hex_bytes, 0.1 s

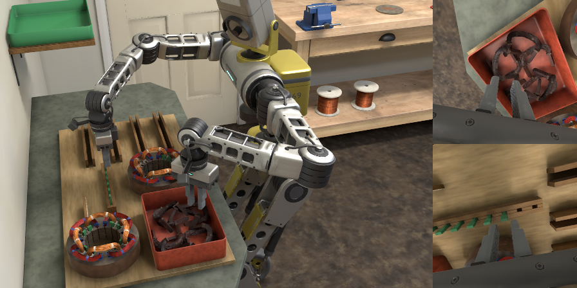R -356 931 1348, 0 100 0, -27 0 96, 21. L -61 856 1047, 0 100 0, -87 0 49, 21. Base. Camera 1028, -1 54 84, 100 1 0

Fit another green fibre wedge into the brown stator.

80780083A800800800CFC800800800800800800CFD800800800
